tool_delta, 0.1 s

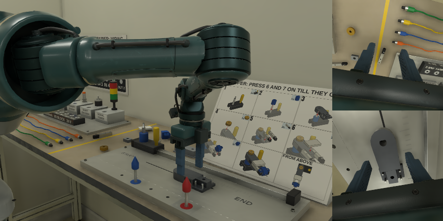R 65 345 788, -1 100 -1, 71 1 70, 64. L -352 205 1134, 0 100 1, -71 -1 70, 46. Base. Camera 388, 0 23 97, 100 0 0

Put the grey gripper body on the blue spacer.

R500500521 L500500500 B500500500
